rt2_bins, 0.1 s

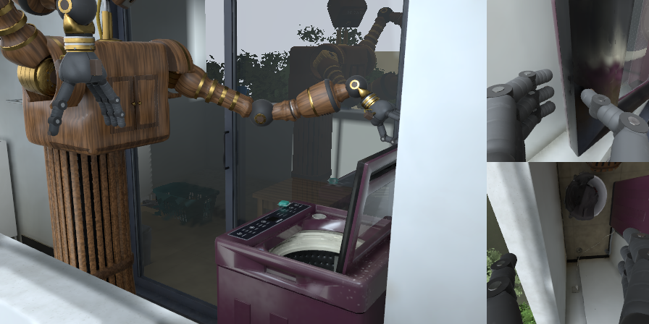R 436 -370 1367, 0 0 -100, 0 100 0, 126, tips 0 -75 145, 23 74 147, 0 74 147, -23 74 147. L 800 562 1240, 74 -1 -67, -66 16 -73, 33, tips 0 26 144, 23 -27 147, 0 -25 147, -23 -23 146. Camera 1282 -951 1515, -58 78 -23, 80 60 0

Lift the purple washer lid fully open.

0 128 128 128 128 128 128 0 128 128 128 128 128 128 128 128 128 128 128 128 131 128 128 128 124 128 185 128 129 129 128 128 128 128 127 128 128 127 128
